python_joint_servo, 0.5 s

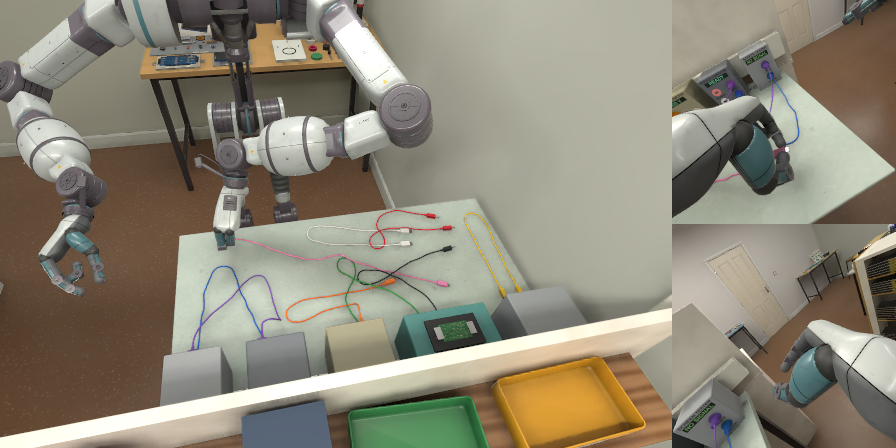R joints -5 60 -7 123 -14 -38 147, 608 -394 161, 74 51 -44, 57 -82 1, 12, tips 22 35 153, 23 80 155, 8 55 93. L joints 90 23 -117 126 22 -77 117, 459 -101 62, -3 -15 -99, -99 12 1, 1, tips 25 -42 133, 27 -71 136, 9 -56 78. Torso joints 536. Base. Camera 1180 28 943, -63 17 -76, 21 98 4
right.servo_j([-0.092, 1.040, -0.119, 2.145, -0.245, -0.671, 2.557])
right.gripper.move(0.012)
right.move_thumb(0.022, 0.035, 0.153)
right.move_index(0.023, 0.080, 0.155)
right.move_middle(0.008, 0.055, 0.093)
left.servo_j([1.579, 0.404, -2.035, 2.192, 0.378, -1.347, 2.036])
left.gripper.move(0.001)
left.move_thumb(0.025, -0.042, 0.133)
left.move_index(0.027, -0.071, 0.136)
left.move_middle(0.009, -0.056, 0.078)
torso.move(0.536)
base.move(0.000, 0.000, 0.000)

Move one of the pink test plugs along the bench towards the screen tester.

right.move_thumb(0.022, 0.035, 0.154)
right.move_index(0.023, 0.081, 0.155)
left.servo_j([1.522, 0.295, -2.079, 2.061, 0.312, -1.201, 1.956])
left.gripper.move(0.000)
left.move_thumb(0.026, -0.048, 0.131)
left.move_index(0.028, -0.064, 0.132)
left.move_middle(0.009, -0.056, 0.079)
